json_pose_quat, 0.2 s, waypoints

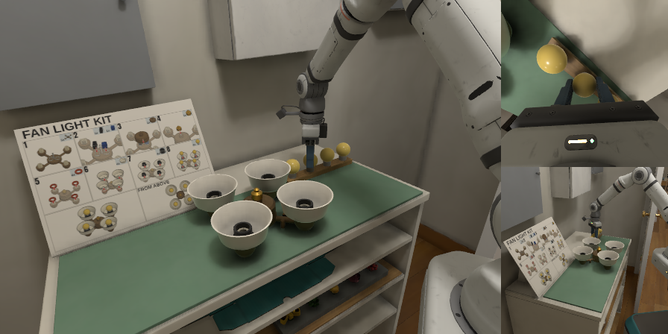R 494 -382 60, 1 0 -100, 31 -95 0, 43. Base. Camera 216 378 429, 49 -76 -43, -85 -52 -7
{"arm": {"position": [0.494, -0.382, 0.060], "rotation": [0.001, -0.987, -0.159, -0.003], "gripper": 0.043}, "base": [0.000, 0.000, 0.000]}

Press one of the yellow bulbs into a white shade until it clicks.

{"arm": {"position": [0.494, -0.381, 0.087], "rotation": [0.000, -0.987, -0.159, -0.002], "gripper": 0.033}, "base": [-0.001, 0.000, -0.001]}
